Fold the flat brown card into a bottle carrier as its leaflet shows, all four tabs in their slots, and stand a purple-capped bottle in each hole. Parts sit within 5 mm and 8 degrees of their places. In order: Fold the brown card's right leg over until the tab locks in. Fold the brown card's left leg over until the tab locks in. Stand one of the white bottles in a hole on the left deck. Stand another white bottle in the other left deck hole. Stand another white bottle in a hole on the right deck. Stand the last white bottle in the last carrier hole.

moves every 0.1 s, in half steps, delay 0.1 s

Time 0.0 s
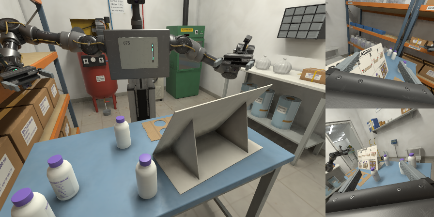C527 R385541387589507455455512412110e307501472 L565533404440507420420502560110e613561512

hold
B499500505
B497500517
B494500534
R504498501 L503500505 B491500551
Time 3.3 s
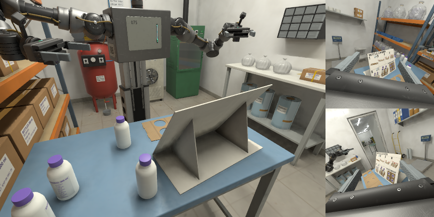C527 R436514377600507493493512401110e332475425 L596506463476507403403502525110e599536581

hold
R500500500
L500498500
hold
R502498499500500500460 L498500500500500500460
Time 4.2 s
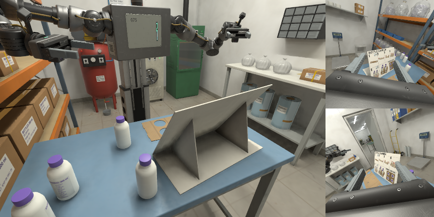C527 R444514374599513491489515402079e333476423 L594509461477513404403498523073e599533581

R567508479509510521460 L483544484519496507460
R562510482511512521460e532648454 L481546483521496507460
R562512482513514524460e558658440 L479550483523496508463
R565514485513512524471e588630424 L478552480525496508500
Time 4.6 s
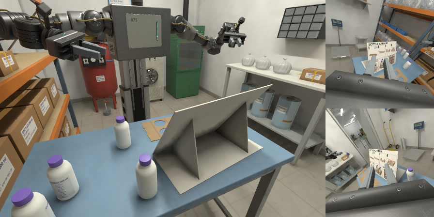C527 R457516370595527485479520404021e336496417 L590519458478525406402490520015e601530579

R570522490514514528500e609590415 L476560478526494510500
R571530494517516533500 L475566476530494511500
R565536503516516537500 L471574475532494512500
R555540509518516537500 L471574477532494512500
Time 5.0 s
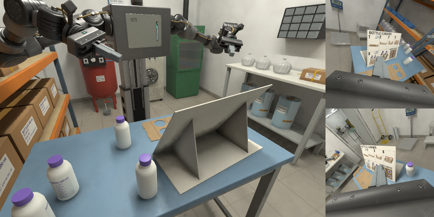C527 R470520368587545480466525409000e355516401 L585531453479540411403480513000e604528572

R543546517518518535500e595464438 L467572476534492512500
R534548522518518535500e578446449 L467568476534492512500
R522552530516518535500e569440459 L466562478534494512500
R514554536516518535500e572442464 L466558479534494512500e511494420
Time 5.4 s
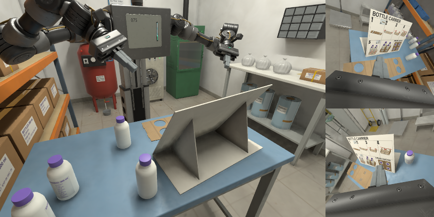C527 R479531372569569478448525418000e377508387 L578546448479560422405469502000e607532554

R506560545518518535500e569444471 L466552479534494512500e514480423
R499564549518518535500e568444475 L463550481534492512500e514474423
R494564552518518535500e567440479 L463542481534492512500e511474420
R491564553519516533500e568440483 L463536483532494512500e506472421
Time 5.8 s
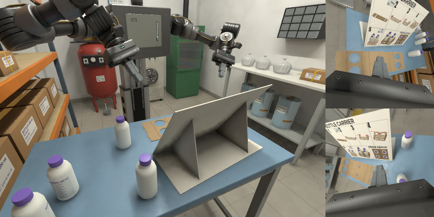C527 R480541380551583479435521427000e387500382 L572555444477572435408462491000e609529542

R488564557519516533500e573444487 L463532483532494512500e503472420
R487564556518518535500e578452490 L464532485534494512500e499470419
R488568557518518535500e586456494 L462540487534494512500e495472425
R488578557518518535500e589462499 L462554487532494512500e492476432
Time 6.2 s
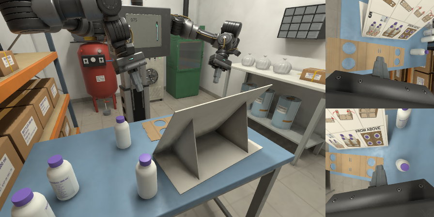C527 R478554391529595485423514438000e401489380 L565562441473583451412458478000e610523527

R489592553517516531500e586476502 L466574488528494511500e490486446
R491604547514514528500e583492503 L474588490523494508500e493490461
R493612537511510521500e575508506 L483598494515496506500e493500478
R494618525509506514500e563534505 L488602497509498504500e490522491
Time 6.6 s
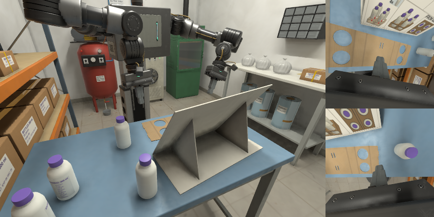C527 R476575402506600495415502448000e422485380 L559580439469589467416458466000e608520515

R496614516504504507500 L496594501
R498606508503502503500 L498582501
R499588504e505580503 L500564500
R498566501500500500500 L498546500
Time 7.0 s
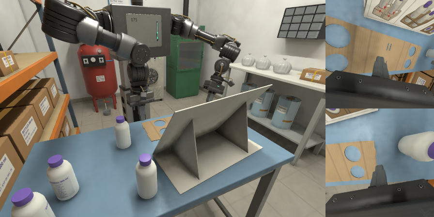C527 R475594404502600497414500449000e427494380 L558595439468589468417458465000e606526515

R498544501 L500530500
R500524500 L500516500
hold
R500502500 L500502502
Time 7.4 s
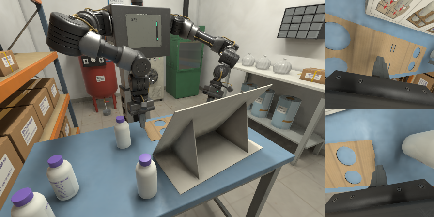C527 R475602404502600497414500449000e427503381 L558600438468589468417457465000e604530516

hold
hold
R501514496 L500522498
R502530492 L501542496500502500500
R502538492 L501548496
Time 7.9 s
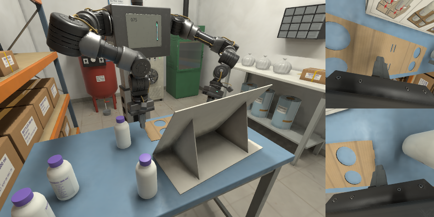C527 R475604403502600497414500449000e427505381 L558603439468589468416458465000e603532516

R501534496 L501536494
R500526500 L499528496
R500520502 L497522497
R500512500 L497518497
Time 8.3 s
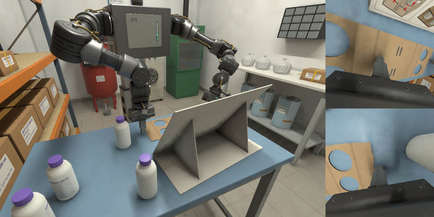C527 R475610402501600497414500449000e428509382 L558610438468589468416457466000e602534515

R500510498 L495520497
R500508498
hold
hold
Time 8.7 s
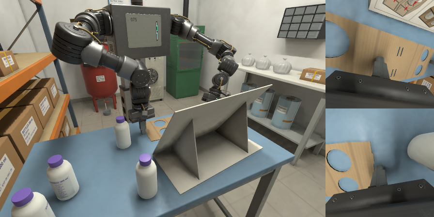C527 R475611403502600497414500449000e428510382 L558610437468589468416458466000e602535515

R508506500
R516504502
R518502502493500496500
R514498501486500490500 L495518497500500500500
R506494499477500484500
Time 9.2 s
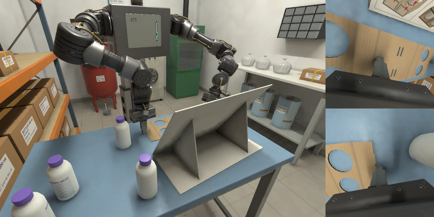C527 R477611403502600495414499449000e430510383 L558610437468589468416458466000e602535515

R508488500472502481500
R510484500468508480500
R510482502469516482500e541502510
R513482505480524487500e553496513
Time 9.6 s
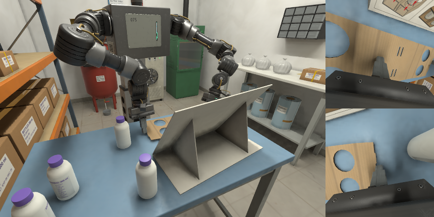C527 R477609403512597477413499451000e430511383 L558610437469589468416458466000e602535515

R515480506491528494500
R519480507499522498500
R521478507e536472504
R527480508505500497500e526464504
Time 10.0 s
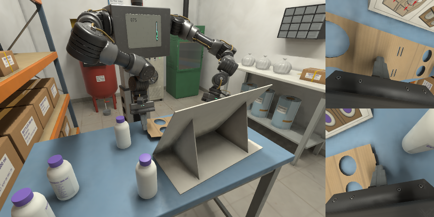C527 R478606404511593465406498467000e440510385 L558610437469589468416458466000e602535515

R532484512507496498500e522466503
R539490516507494498500
R549498520507494498500
R549506520506494499500 L497518497
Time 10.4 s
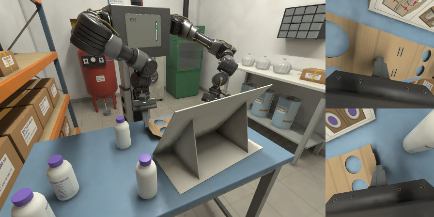C527 R482602405511594468406499465000e446504386 L558610437469590468416459466000e602535515

R545514519508494500500 L495518497
R529514509
hold
hold
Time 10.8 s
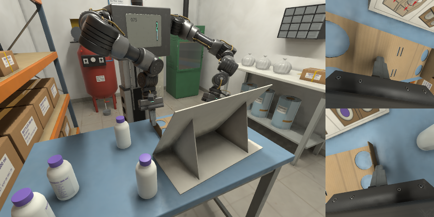C527 R488603408511595471407499462000e449505388 L558610437468589468416458466000e602535515

hold
R497488495505500489511
R492470492509500478525
R490456491510500474500
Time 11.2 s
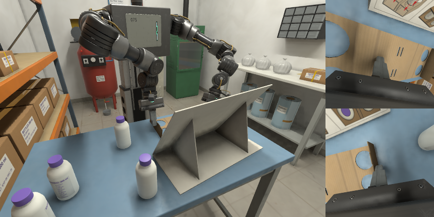C527 R488603409513595472407502462000e447505387 L558610437468589468416458466000e602535515

R497452495510500474534
R510450500510500476500
R519450505510500476520
R529452509510500476500e449486490
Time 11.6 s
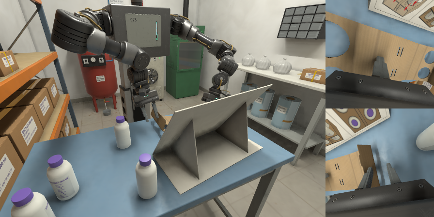C527 R487594408529593478409520463039e430501381 L558610437469589468416458466000e602535515

R536458511512500476517e458492494
R546468515512500476500e470506497
R553478519510500476517e478520497
R559492520510500476500e487536503
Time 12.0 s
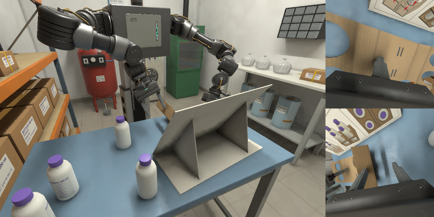C527 R495584411546588485415539465076e421501380 L558610437469589468416458466000e602535515

R563504521510500476515e487552503
R559516520512500476500e484564508
R555526519510500476509e479574511
R548534516510500476500
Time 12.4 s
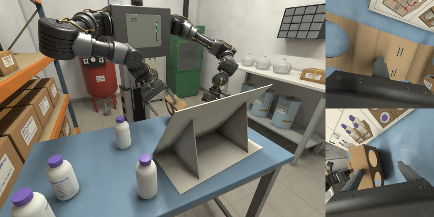C527 R505584415558581490421553468098e419508381 L558610437468589468416458466000e602535515

R544540515509500478500
R538544511509500481500
R536544511506500485500
R533538508504500491500
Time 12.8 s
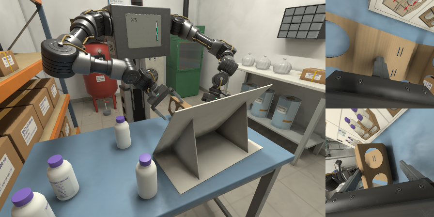C527 R515590419572570496432568472107e414526385 L558610437469589468416458466000e602535515

R525532506503500497500
R518524504
R512518503500500500500
hold
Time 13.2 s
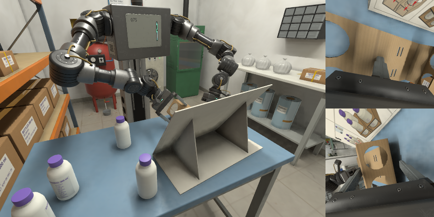C527 R519595421574567497435571473107e416531387 L558610437468589468416458466000e602535515

hold
hold
hold
R512512503499500504500
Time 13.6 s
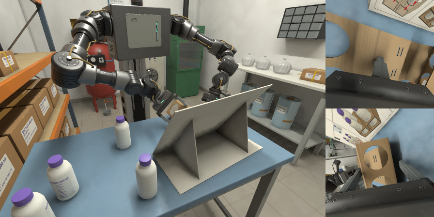C527 R520596421574567497435571473107e416532387 L558610437468589468416458466000e602535515

R521518505498500508494
R521516505
hold
R503504497500500502494
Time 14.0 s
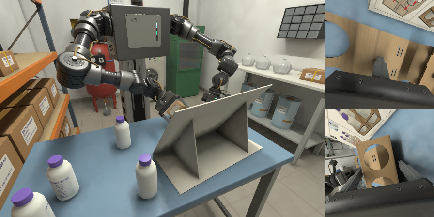C527 R523598422572569496433569473101e421532388 L558610437468589468416458466000e602535515

hold
R501504496500500500494
hold
R501504496500500500494
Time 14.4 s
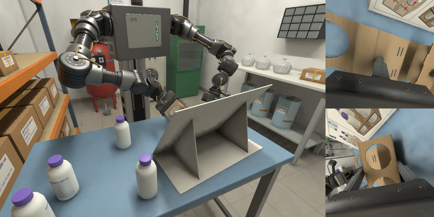C527 R522598422572569496432568472090e421532388 L558610437468589468416458466000e602535515

hold
R501502496500500502494
hold
hold
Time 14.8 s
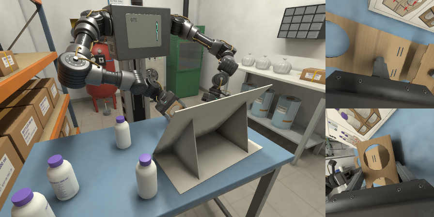C527 R522598422572570496432568472084e421532388 L558610437468589468416458466000e602535515

R502502499500500502500
R508504500497500512494
R514506503492500525500
R519506505488500534500
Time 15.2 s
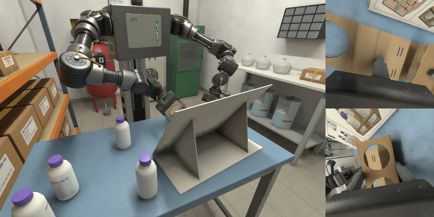C527 R523598422570571495431566472084e423531388 L558610437468589468416458466000e602535515

R521508505485500538500e628444514
R521510505485498538500e631444527
R523510506485498538500e628454541
R523512506485498538500
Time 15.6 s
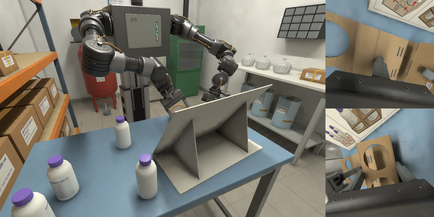C527 R525599424551585487417545467084e446521390 L558610437468589468416458466000e602535515

R525512506485498536500
R523512506487498530500
R522510503488498524500
R518508502493498513500
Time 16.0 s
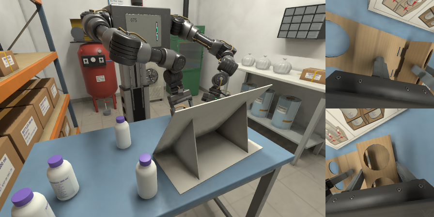C527 R528601425528594478409519464084e467515401 L558610437468589468416458466000e602535515

hold
hold
hold
R510504500498498501500
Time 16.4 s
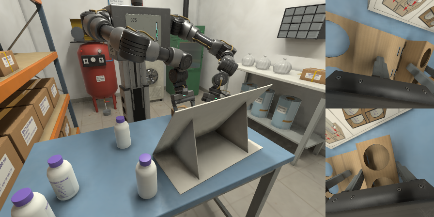C527 R529602425520595476408510463084e473514405 L558610437469589468416458466000e602535515

R512506501496498509500e531486526
R514508501493498513500e541478534
R514508501493498511500e536480531
R510508500496498507500e527486525
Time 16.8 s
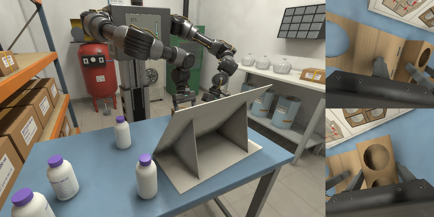C527 R530603425514595473407503463084e478512409 L558610437469589468416458466000e602535515

R506508499e515488514
R502510499e509486506
R501510496500500498510
R501508496500498498506
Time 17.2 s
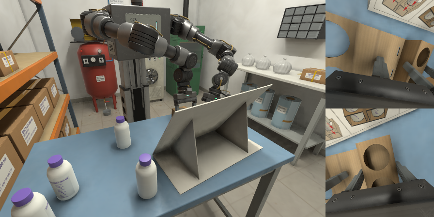C527 R530603425511595471407499463084e481509412 L558610437469589468416458466000e602535515

R501506496
R501498496500500498500
R500492498
R500494498
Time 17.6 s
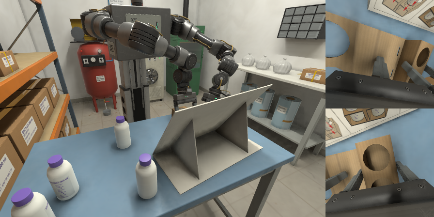C527 R530603425512595471407500462090e481508412 L558610437468589468416458466000e602535515

hold
hold
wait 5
R501504496
hold
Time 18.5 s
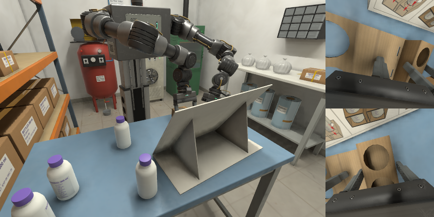C527 R530603425512595471407500463090e481508411 L558610437468589468416458466000e602535515

hold
R503502497
hold
hold
R500482498 L496496499
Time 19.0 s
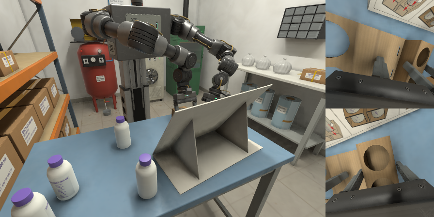C527 R530603425512595471407500462090e481508411 L558610437468589468416458466000e602535515

R500464498 L502476500
R501446496e503446495 L526468510498498500500
R498446500500500498500e505436497 L554472523497498497500
R501458502506498493500 L574488534495498497500
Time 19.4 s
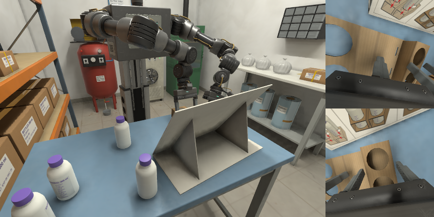C527 R530596424512595472407501463090e481503411 L561606438469589467416458465000e603533516

R501480504511498486460 L582500536495498497500
R504494499518498478460 L586508535495498497500
R502498499523498473460 L585508531495498497500
R504494499523498471460 L583508532495496497500
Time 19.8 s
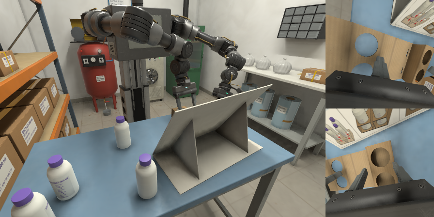C527 R531591425525595482409517462058e472498402 L579606446472589463415459466000e608529529

R503492503523498471460 L582506534495496497500
R505492505523498471460 L586508537495498497500
R503494503521498472468 L586508537494498499500
R504510501518498478500 L579508531494498499500
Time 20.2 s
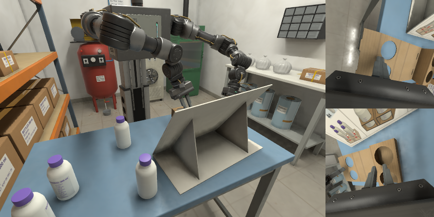C527 R532590426541591495414537465010e461502394 L594607452474588460415459466000e610527536

R502528500512498484500 L571508529497496497500
R500540500e480536497 L556516524497498497500
R500536502 L538524515
R504528501 L519530509
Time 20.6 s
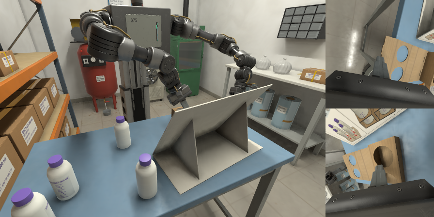C527 R532595425549587501418547467000e452510390 L606610457475587457415459466000e611525542

R504524501 L506526501
R503518497 L500520500
R502520499 L499514498
R502520499 L500510498
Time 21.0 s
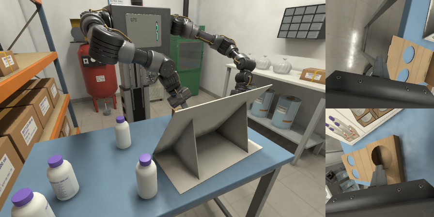C527 R533597426550587501418547467000e452512390 L608614458476587457415459466000e610527541

hold
hold
hold
hold
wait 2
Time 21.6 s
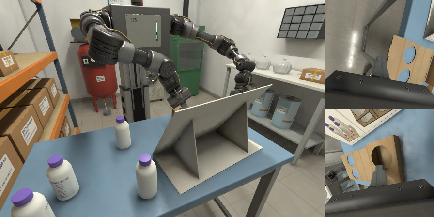C527 R533598426550587501418547467000e452512390 L608615458476587457415459466000e610528541

L505502497
L505504497
hold
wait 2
L491502496500498500500
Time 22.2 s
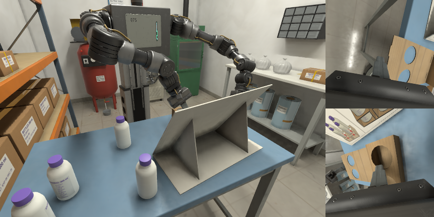C527 R533598426550587501418547467000e452512390 L608615457476587457415459466000e610528541

L483502494
L485492494501498494500
L495478495505498489500
L499470496506500483500
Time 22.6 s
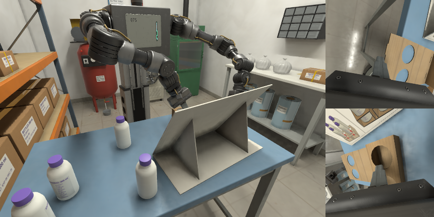C527 R533598426550587501418547467000e452512390 L605613457480588458414463464000e610527542

L498468493509500480500
L492470492512500474500
L488470491513500470500e507478471
L482474488513502470500
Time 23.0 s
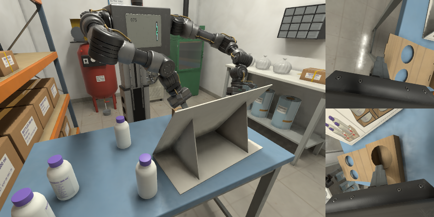C527 R533598426550587501418547467000e452512390 L605607457493593463410479462000e611524541

L475476486512502474500
L465484481507500479500
L456492477504498484500
L449506473501500494500
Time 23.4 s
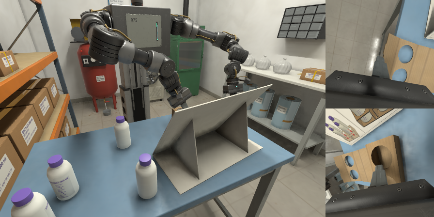C527 R533598426549587501418547467000e452512390 L602602456511595470408498461000e612521534

L454512477504502499500
L473514485503504503500
hold
hold
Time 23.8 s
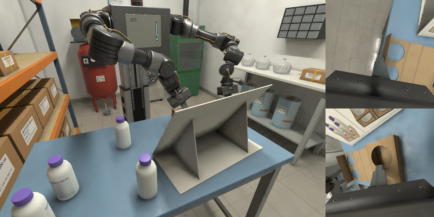C527 R533598426550587501418547467000e452512390 L595603452513595471408501462000e610523526

hold
L500504498499500504511
L506492499497500512500
L512474503492500523525
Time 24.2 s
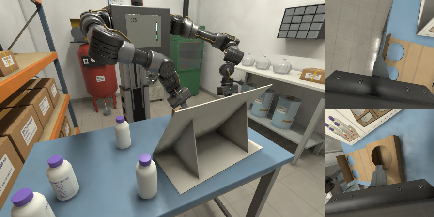C527 R533598426550587501418547467000e452512390 L595603452512595471408500462000e610523527

L512458503490500526500
L504454499488500526524
L493452494490500524500
L483452492490500524516
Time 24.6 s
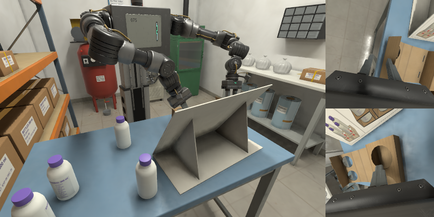C527 R533598426550587501418547467000e452512390 L596595453496593464409482462039e612520535

L474454488490500524500
L467460484490500526517
L460470480490500524500
L452480476490500524517
